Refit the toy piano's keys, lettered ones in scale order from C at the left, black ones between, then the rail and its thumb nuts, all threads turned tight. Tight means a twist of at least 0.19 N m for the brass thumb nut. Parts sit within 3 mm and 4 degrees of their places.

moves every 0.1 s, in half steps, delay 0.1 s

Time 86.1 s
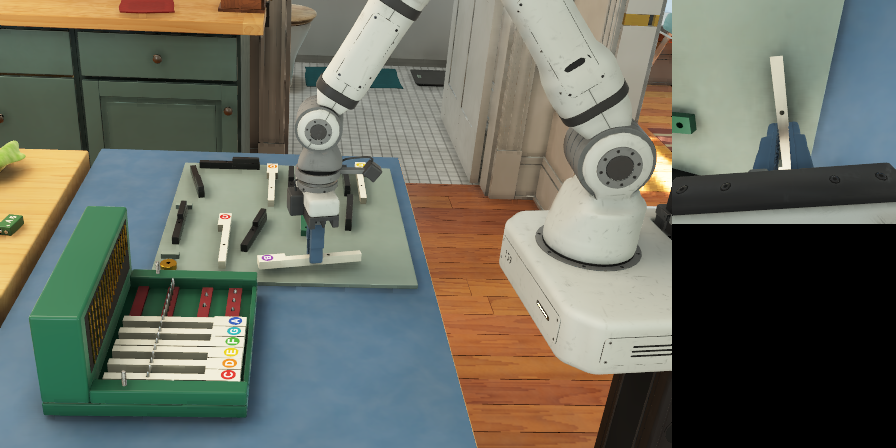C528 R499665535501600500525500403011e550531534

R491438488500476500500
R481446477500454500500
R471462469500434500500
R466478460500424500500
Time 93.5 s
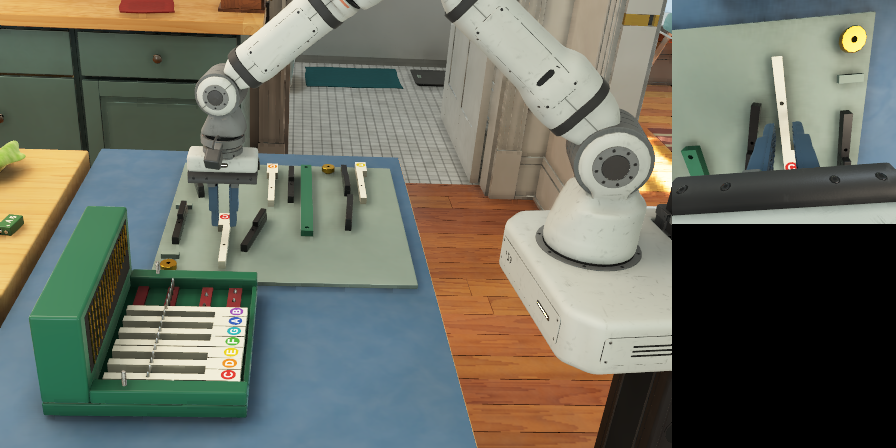C528 R460661551500600500400500494019e533547542

R502534500500498500500
R502540500
R500532500
R500516500
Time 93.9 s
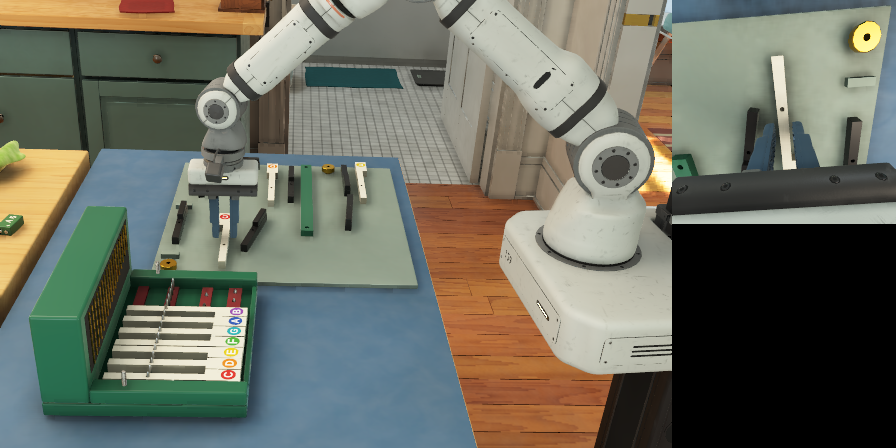C528 R460668551500600500400500493019e531549543

hold
hold
R502500500500500500481
hold
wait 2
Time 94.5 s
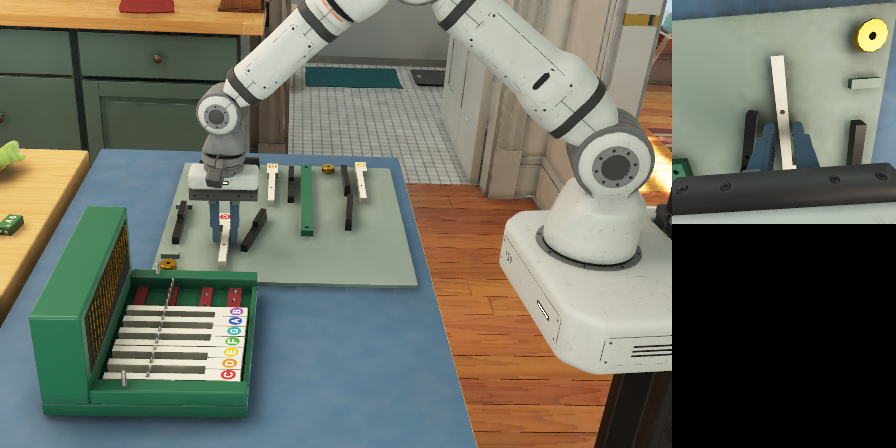C528 R460669551500600500400500493018e530550543

hold
hold
R500496500
R500478500
R500456498500502502500
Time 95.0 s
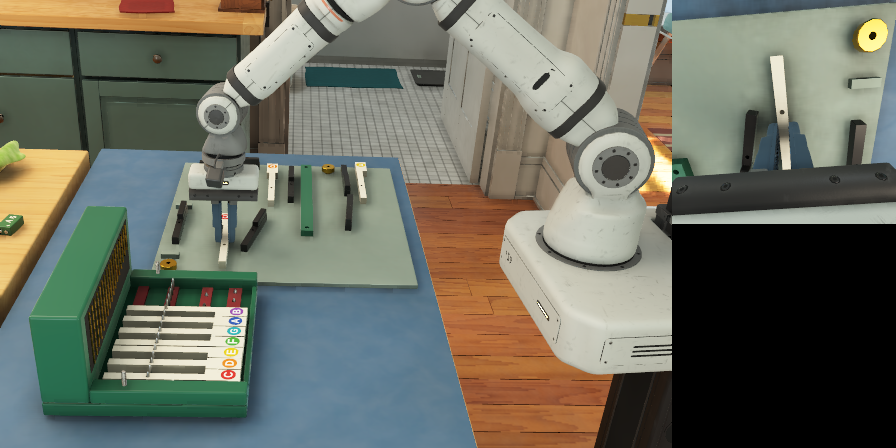C528 R460669551500600500400500493011e530550543

R501432488500510502500
R501422474500522500500
R498436448500544498500
R499462426500564498500
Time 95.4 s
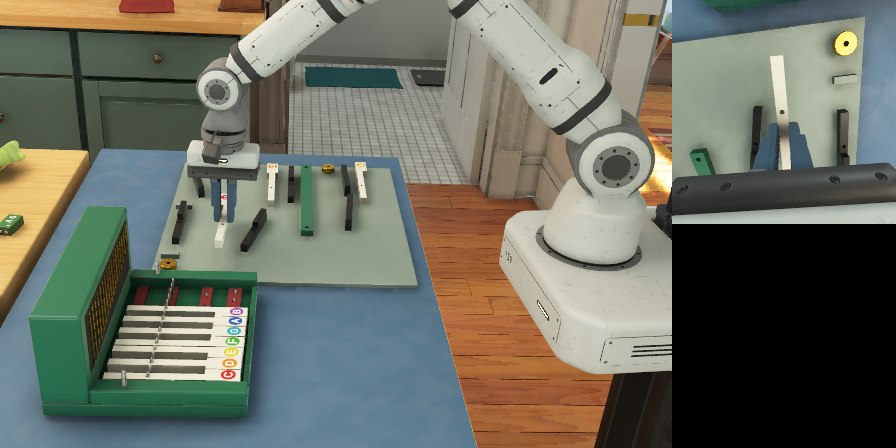C528 R460656549499600500400499501011e535544541

R498484416500576500500
R500494414498582500500
R500498416498584500500
R500500416500584500500
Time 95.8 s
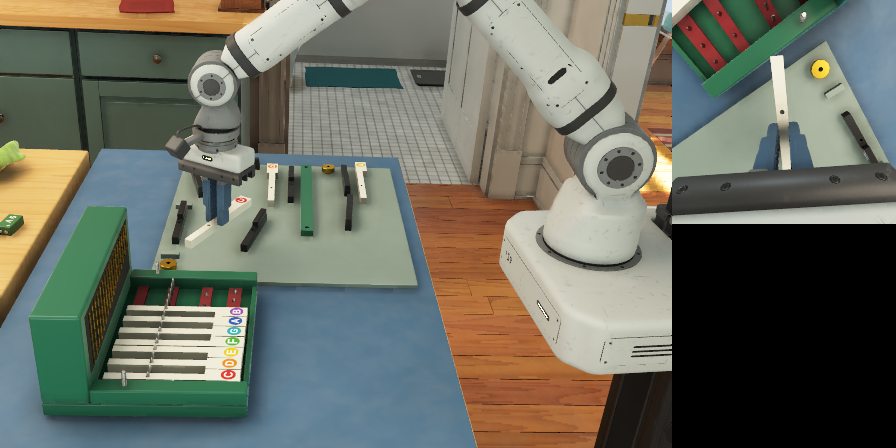C528 R460651534499600501410499544011e537542533

R498500414500584500500
R498500412498586500500
R498500406498584500500
R498502400500574500500
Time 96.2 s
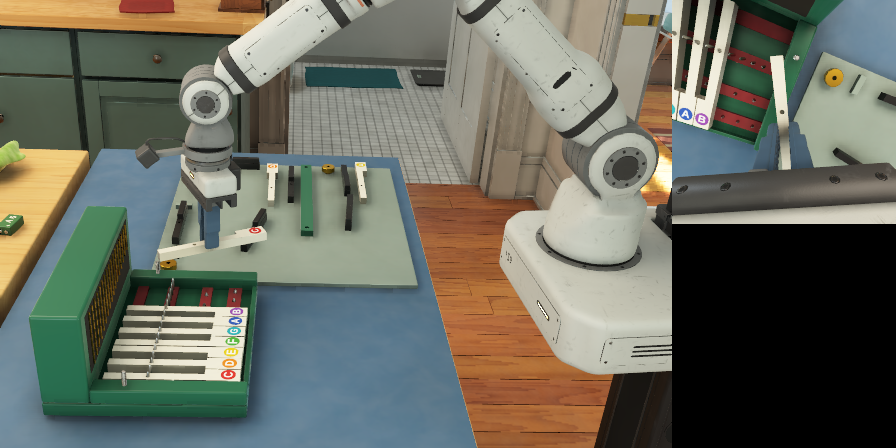C528 R459651516499600501452499588011e537543524

R492508410500548500500
R485518429
R476526461498504500500
R473530483
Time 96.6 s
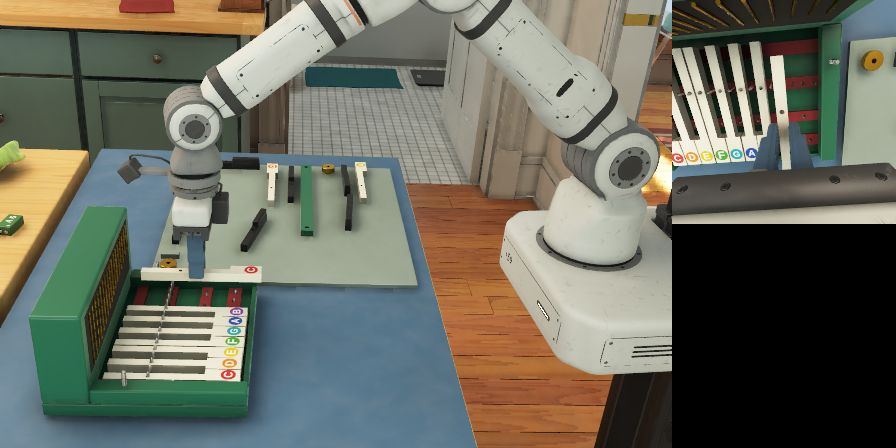C528 R457653495499600501495499600011e534547515

R482520497
hold
hold
hold
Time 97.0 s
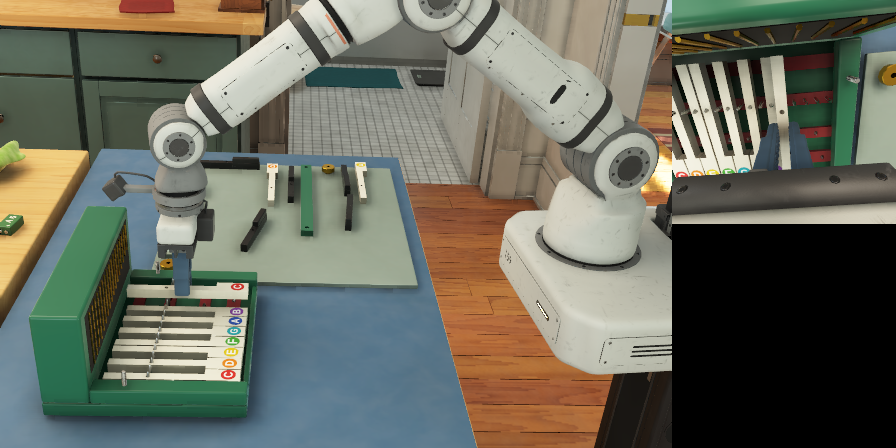C528 R453657493499600500495499600011e531552513

R500500500
R500504500
R500506500
R500506500
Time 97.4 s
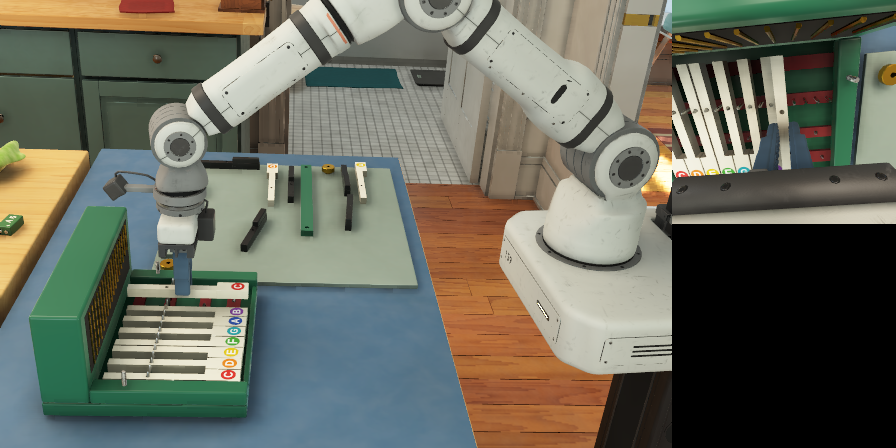C528 R453658493499600500495499600011e531552513

R500506500
R500508500
R500508500
R500508500
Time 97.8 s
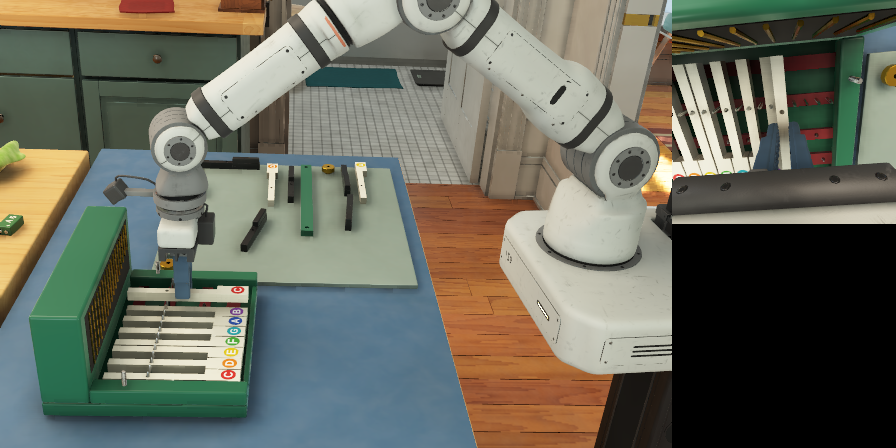C528 R453659493499600500495499600011e530553513

R500510502
R500510500
R500510500
R502510500
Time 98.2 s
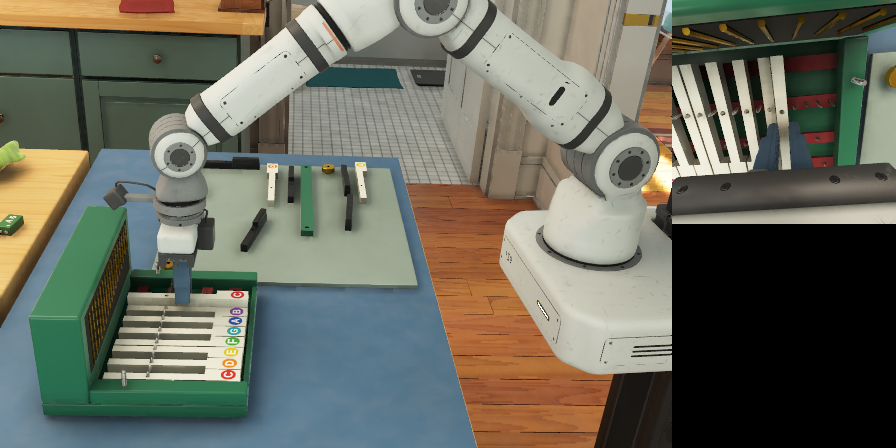C528 R453661493499600500495499600011e529554513

R502508500
R500504500
hold
hold
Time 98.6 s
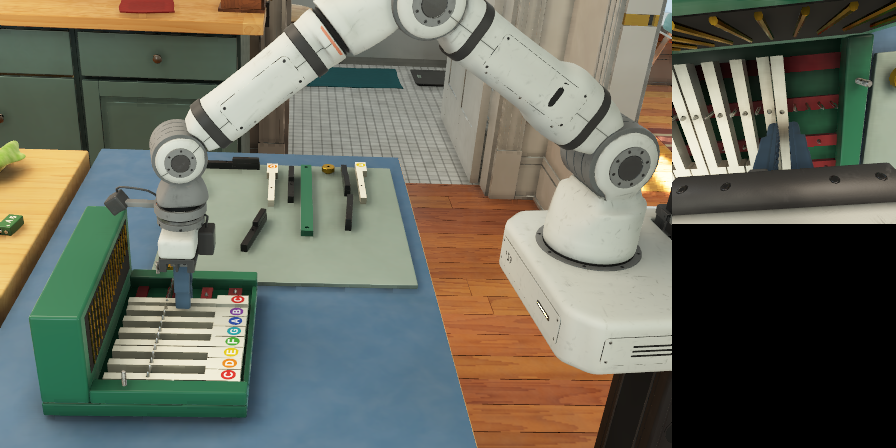C528 R453663493499600500495499600011e529555513

R500500502500500500510
R500500502500500500508
hold
hold
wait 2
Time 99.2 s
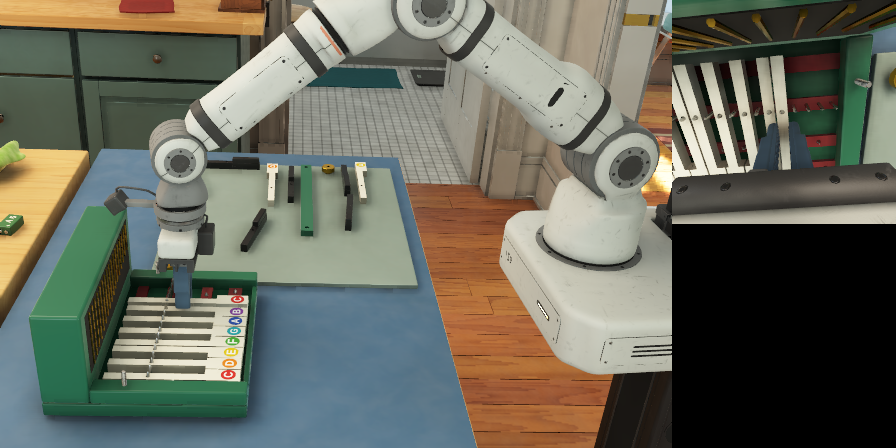C528 R453663494499600500495500600011e529555513

hold
hold
R500496500
R502478500
R502456504
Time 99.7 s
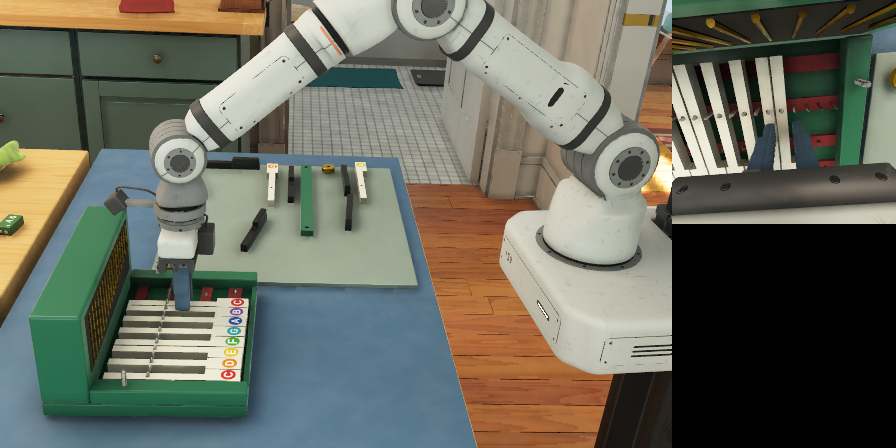C528 R453663494499600500495499600019e529555513

R505450524500494500500
R508458550500486500500
R514476585500474500500
R521490613500464500500
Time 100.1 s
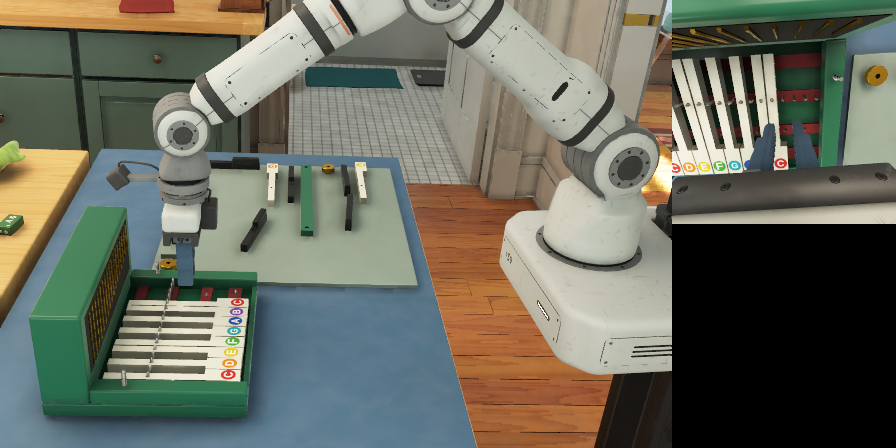C528 R454655497499600501492499600019e532549516

R524500629500456500500
R524502633500450500500
R524502635502444500500
R524500635502442500500
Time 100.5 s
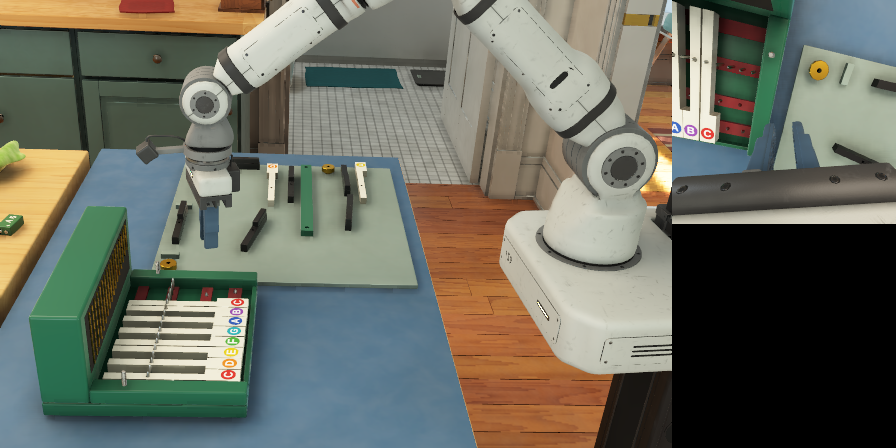C528 R459653524499600500460500592019e536543529

R524500635502440500500
R524502635500438500500
R524502635500438500500
R524500635502440500500
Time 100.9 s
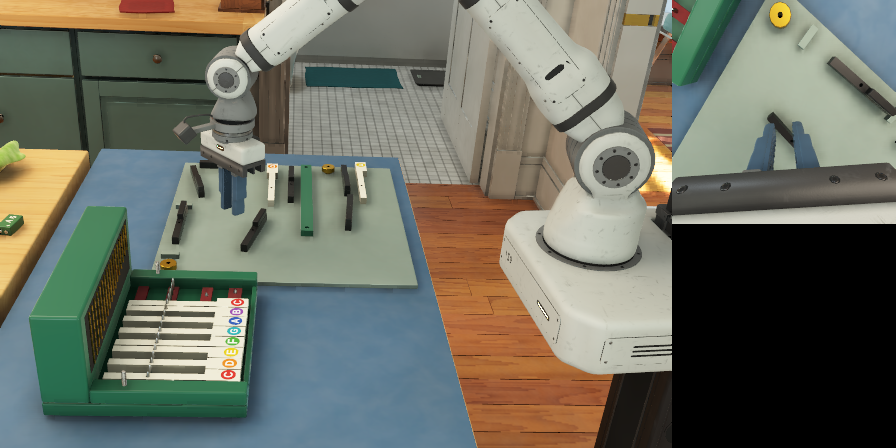C528 R465654552499600499425500566019e539541543

R526500633502440500500
R524502633502442500500
R524502635502446500500
R524504631502452500500
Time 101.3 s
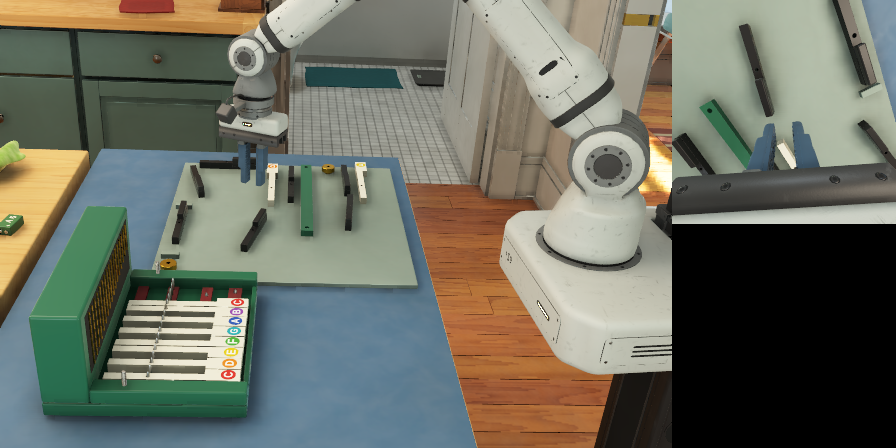C528 R470654581500600499404500529019e541541557

R521508615502460500500
R518518591502470500500
R510532556502480500500
R505538528502490500500
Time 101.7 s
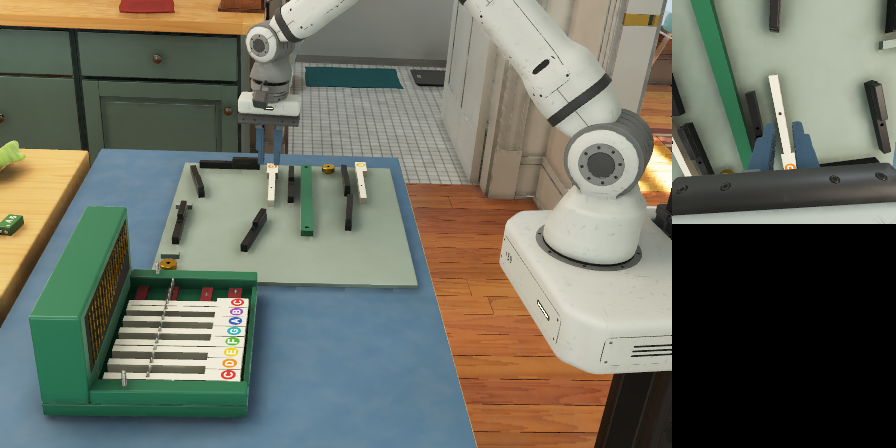C528 R475656605500600500400500499019e542546569

R502528508500496500500
hold
hold
hold
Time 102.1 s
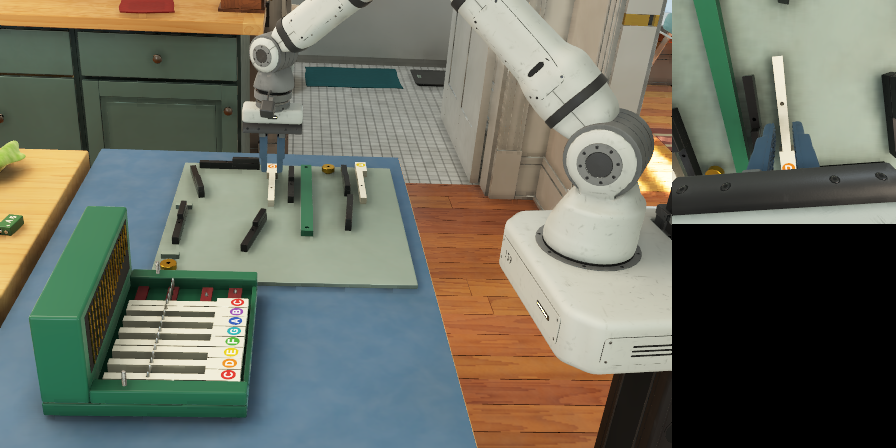C528 R476662608500600500400500494019e541549572

hold
R500516500
R502534500500498500500
R502540500
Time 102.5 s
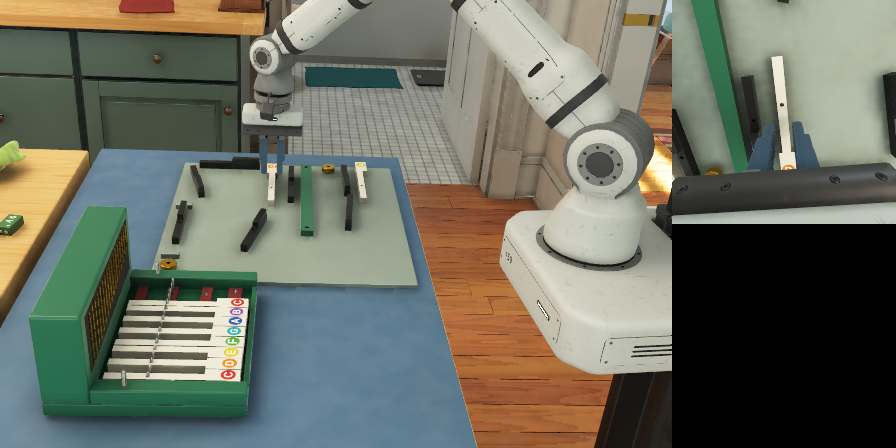C528 R476664608500600500400500494019e540549572

R500532502
R500516500
R500504500
hold
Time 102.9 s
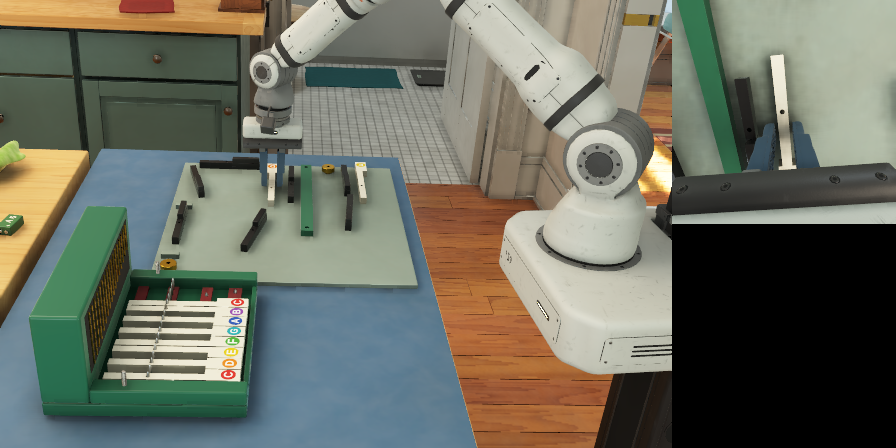C528 R476669608500600500400500493019e538552573

hold
R500500500500500500481
hold
hold
hold
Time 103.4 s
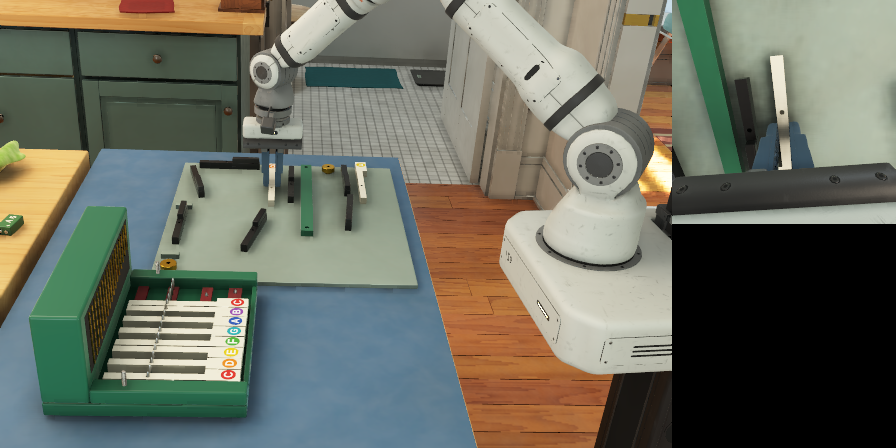C528 R476669608500600500400500493011e538552573

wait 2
R500488500
R500466500
R500440494500504500500
R499420480500508500500
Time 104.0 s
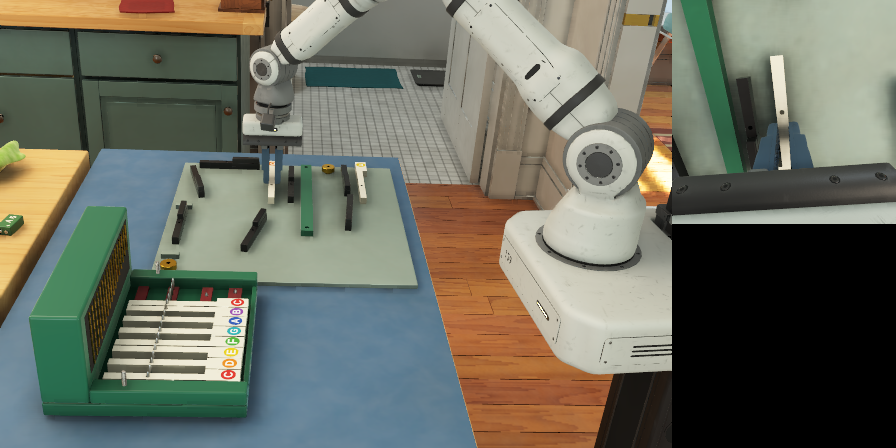C528 R476666608500600500400500493011e539551572

R494426452500518500500
R488450417500532500500
R483476389500544500500
R480492373500552500500
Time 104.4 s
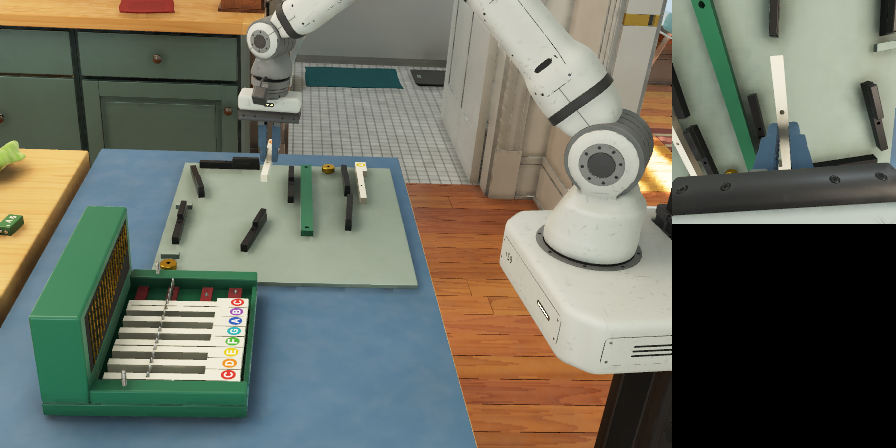C528 R474652599500600500400499507011e544543565

R482498367498560500500
R482500365498566500500
R480500365498568500500
R480500365498570500500
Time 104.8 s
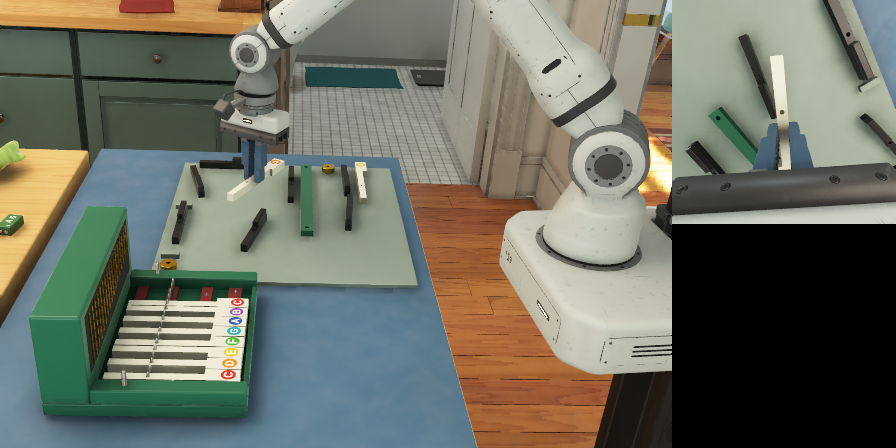C528 R470651571499600501412499548011e543539551

R480500365498570500500
R482498365498568500500
R482500365498566500500
R480500365498564500500
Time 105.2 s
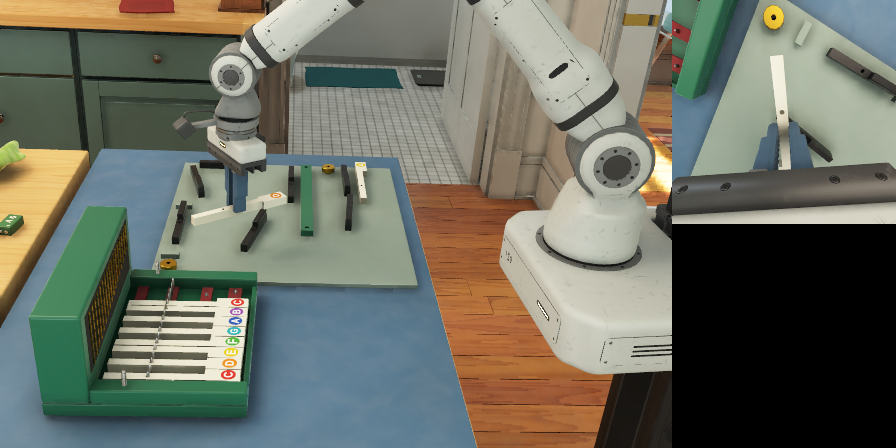C528 R466651547499600501441499581011e541539538

R482500367500558500500
R482500367500550500500
R479504381498536500500
R474514407498520500500
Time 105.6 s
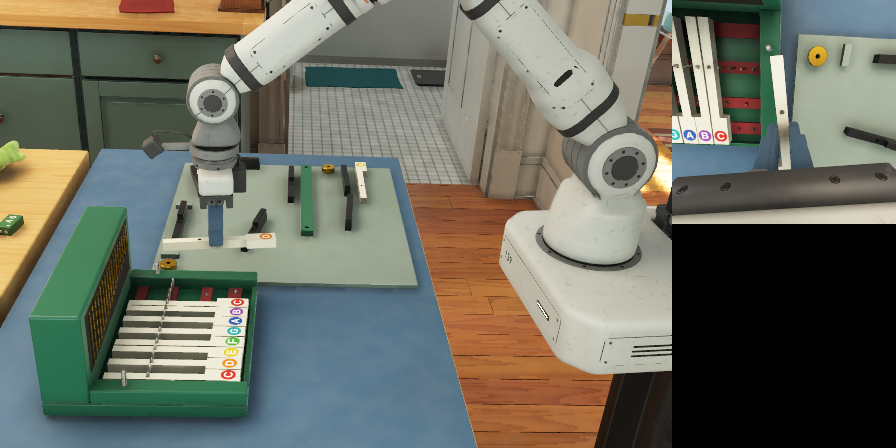C528 R461651515499600502485498599011e538542524

R471524441498508500500
R469532471
R474526489
hold
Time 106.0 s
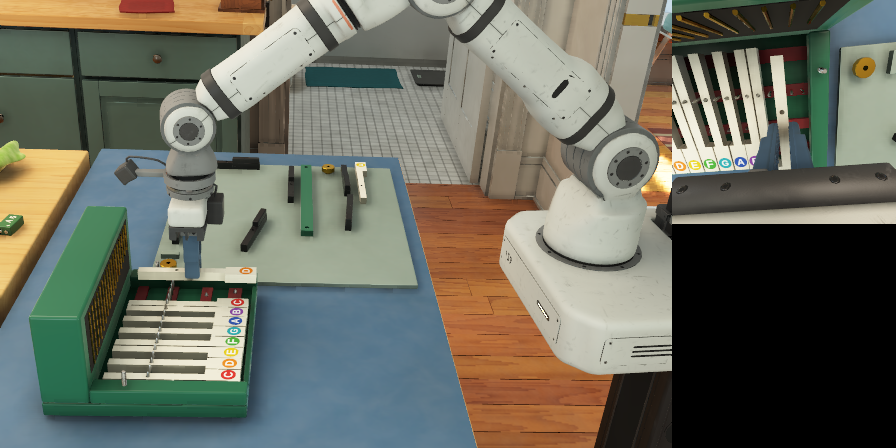C528 R455656501500600501495499600011e532549517

R498502502
hold
hold
R500502500
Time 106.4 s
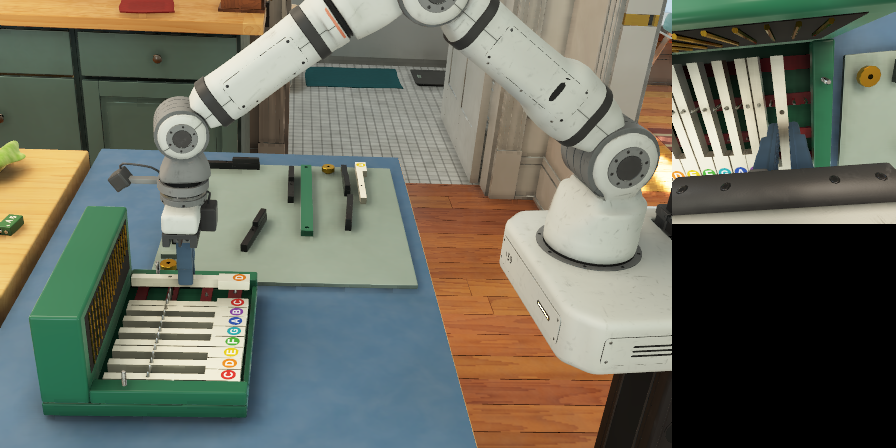C528 R453658500499600500495499600011e531551517

R500504500
R500506500
R498506500
R500506500
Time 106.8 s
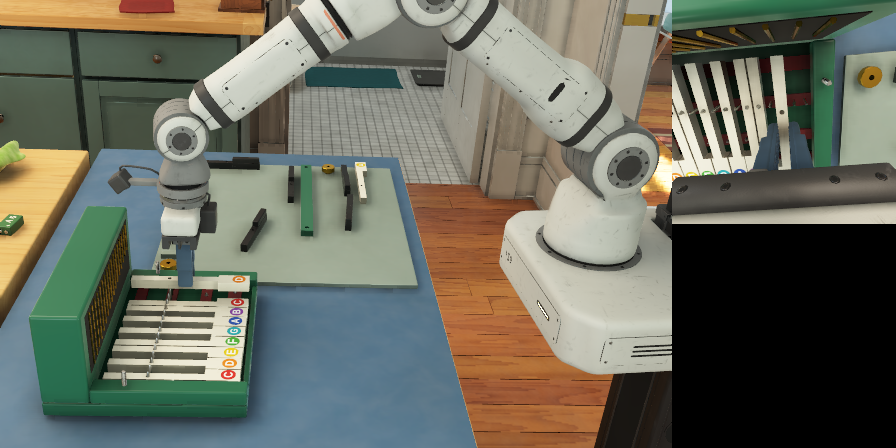C528 R453659500499600501495499600011e530552517

R500506500
R500508500
R500508500
R500510500
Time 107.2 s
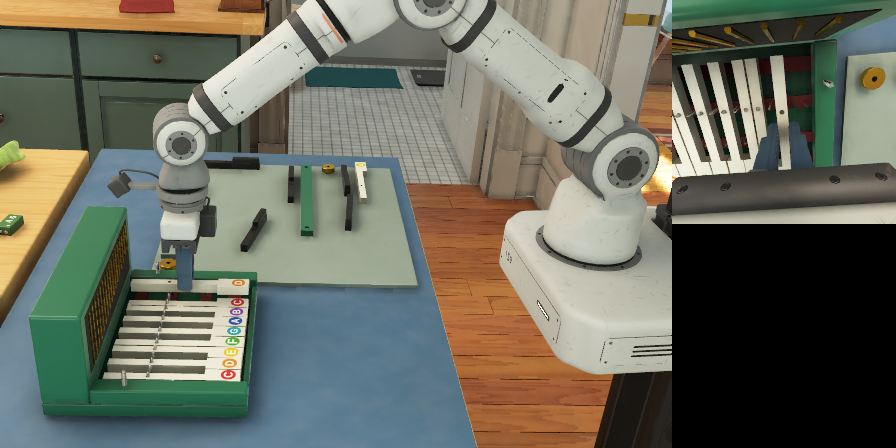C528 R453660500499600500494499600011e530552517

R502510500
R502510500
R500510500
R500510500
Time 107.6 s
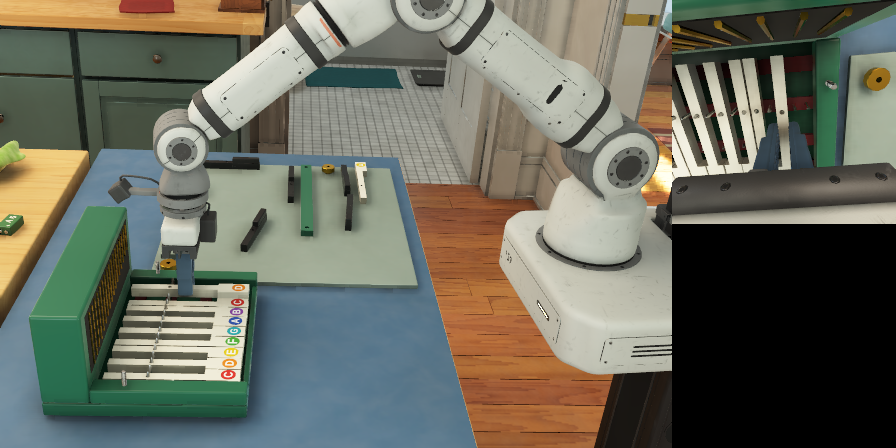C528 R453662500499600500494499600011e529553517

R500510500
R500506500
hold
hold
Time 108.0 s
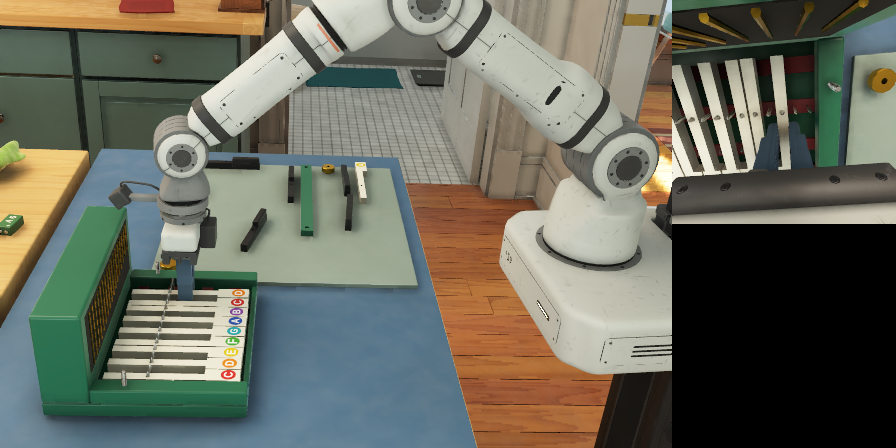C528 R453664500499600500494499600011e528554516

R502500502500502500510
R502500502500502500508
R500500500
hold
R500496500
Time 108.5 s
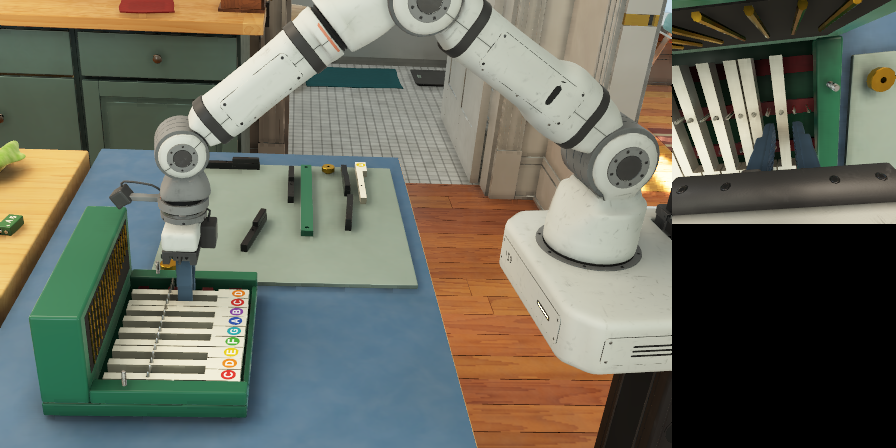C528 R453664501499600500495499600019e528554517

R502478500
R502458502500498500500
R507446512500494500500
R517448531500490500500
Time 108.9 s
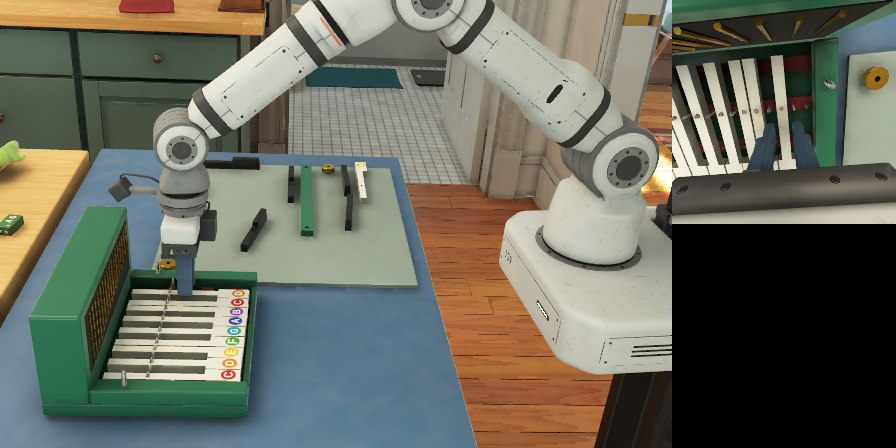C528 R453662501499600500495499600019e530552517

R533466560500482500500
R546486586500476500500
R555498605500468500500
R561500611500462500500
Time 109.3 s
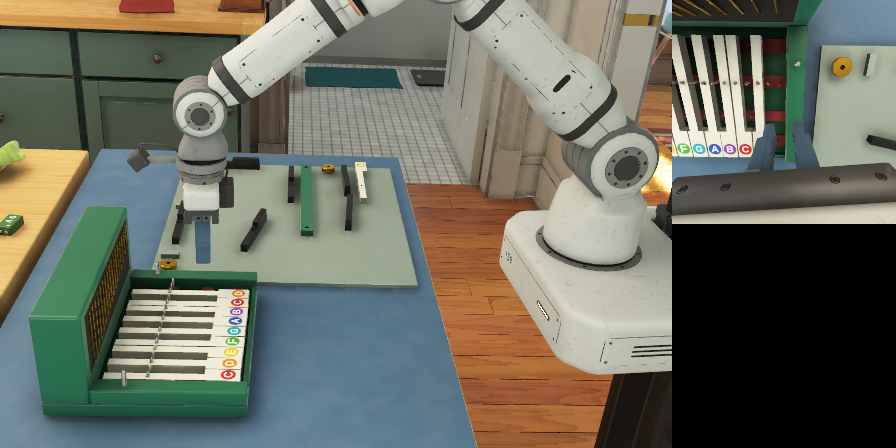C528 R459653512499600500483500598019e536544523

R563500613502458500500
R563500613502456500500
R563502613500454500500
R563502615500452500500
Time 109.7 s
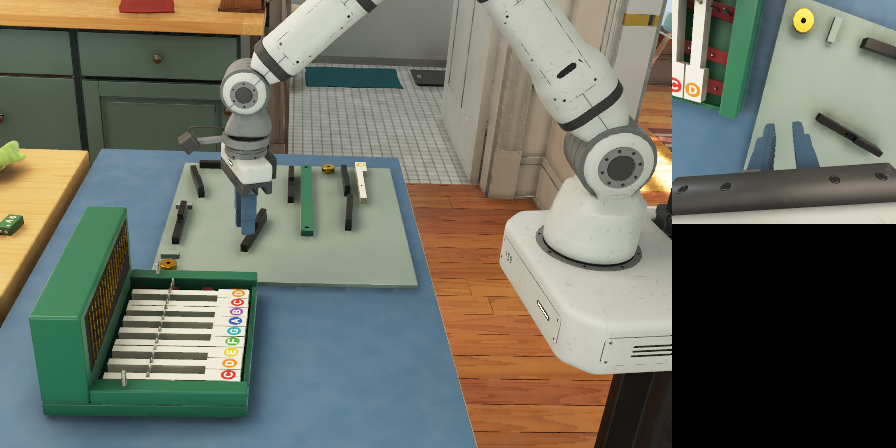C528 R473653535499600500454499589019e544535534

R563500615502452498500
R563500613502450498500
R561500613502450500500
R563502615502450500500
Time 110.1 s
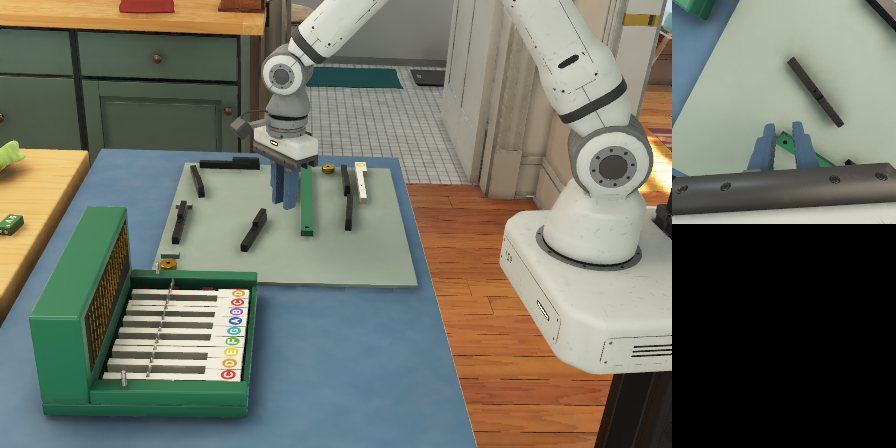C528 R485653556499600500430500571019e552531545

R563500615502452500500
R563502613502452500500
R563502613502454500500
R561500615502456498500
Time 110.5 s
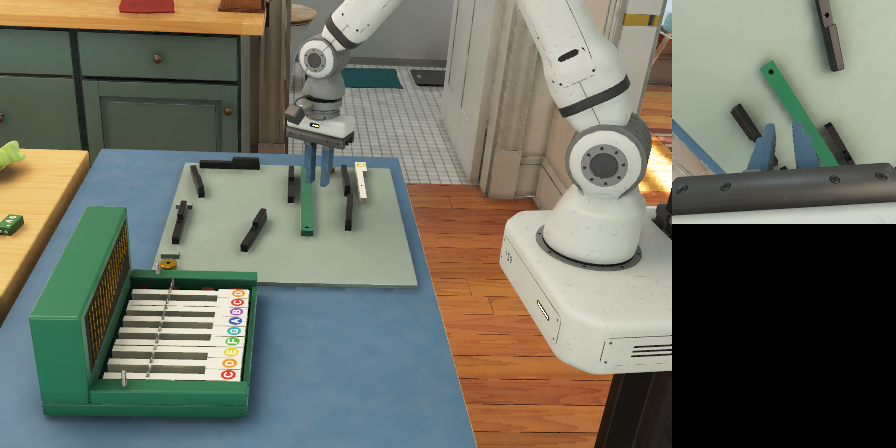C528 R500654582499600499407499538019e559529556

R561500615502460498500
R559502611502462500500
R552510594502470500500
R541518576502478500500
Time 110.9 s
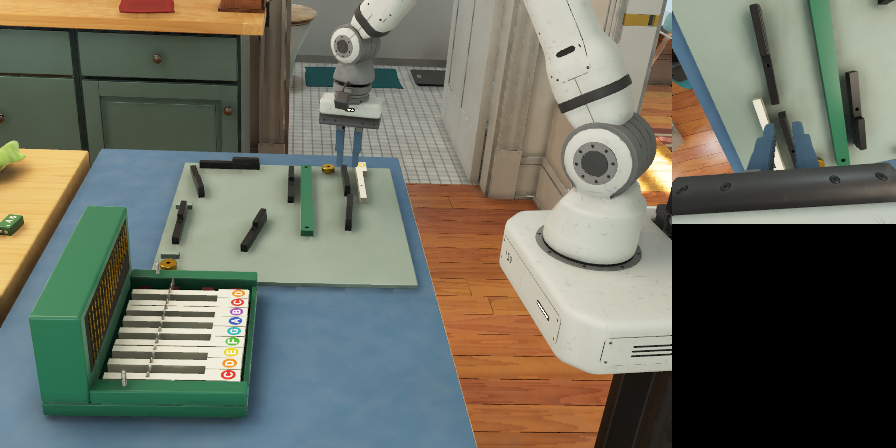C528 R514654606500600500400500508019e565529567

R524532547502486498500
R511536523502492498500
R504526506
hold
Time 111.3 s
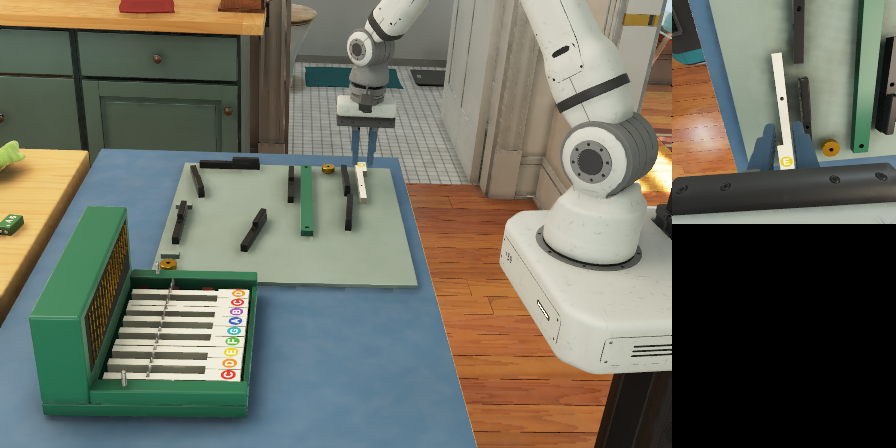C528 R520660616500600500400500496019e564532574

R500500500500500500500
hold
hold
R500516498500498500500
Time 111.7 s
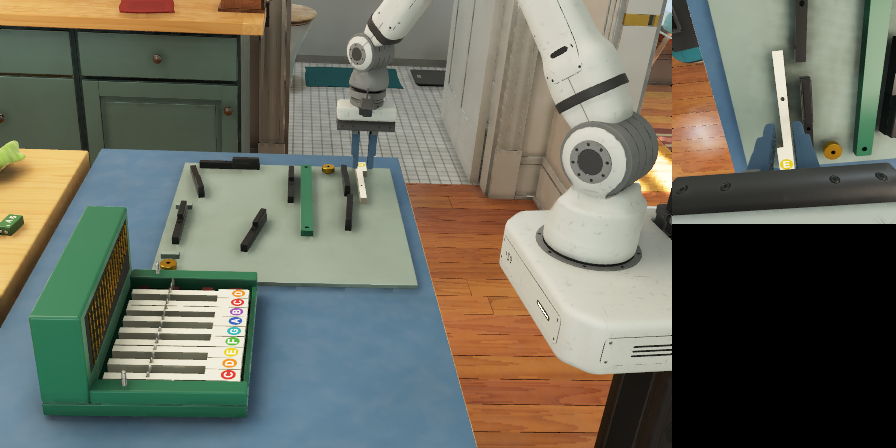C528 R520661617500600500400500496019e564533575

R500534498
R498540498500498500500
R498532500
R500518500
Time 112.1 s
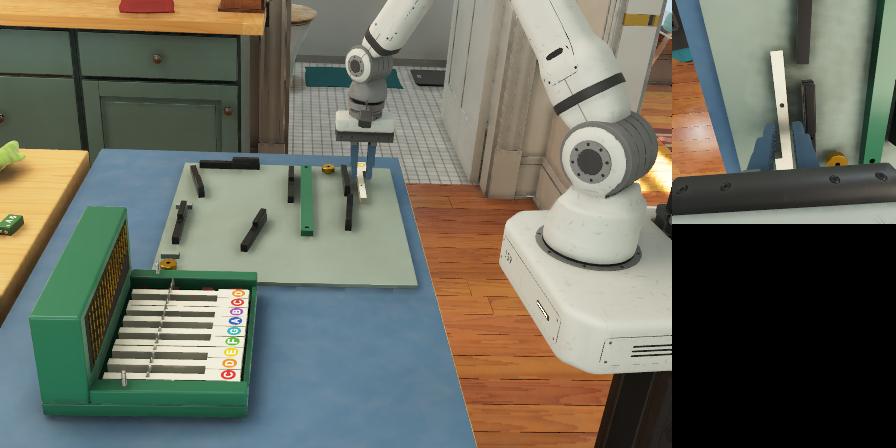C528 R520668616500600500400500495019e561536577

hold
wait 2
R500498500500500500481
hold
hold
